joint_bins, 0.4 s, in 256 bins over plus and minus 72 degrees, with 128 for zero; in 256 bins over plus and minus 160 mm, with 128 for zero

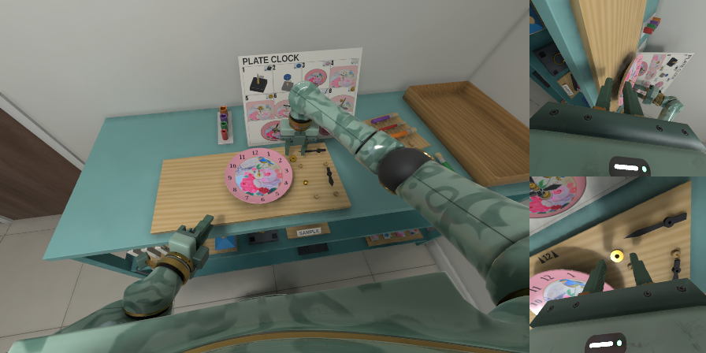R joints 59 16 -50 62 84 -116 -101, 571 -175 59, 0 -1 -100, -16 -99 1, 42. L joints 3 47 -61 133 -22 -58 -8, 341 110 79, 82 -37 -44, 40 -19 90, 20. Torso joints 357. Base. Head -8 56. Camera 130 -10 581, 56 -8 -83, -14 -99 0

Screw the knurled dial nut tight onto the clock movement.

126 126 127 123 122 136 122 98 128 128 128 128 128 128 128 47 128 128 128 128 128 128
